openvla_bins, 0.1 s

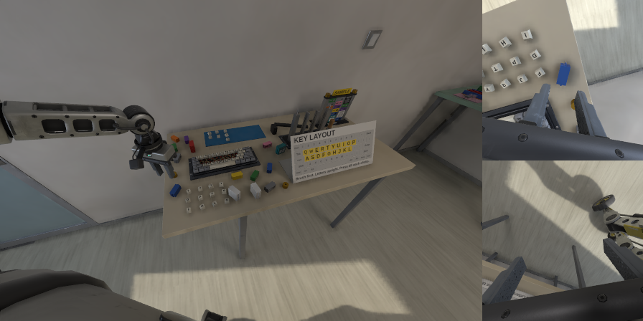R 433 153 260, 0 71 71, -56 58 -59, 110. L -262 44 558, 0 71 71, -97 -18 17, 36. Base. Head 14 45. Camera 553, 0 -71 -71

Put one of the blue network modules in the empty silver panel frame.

128 128 128 128 128 128 255 128 131 132 128 128 128 83 128 128 128 128 128
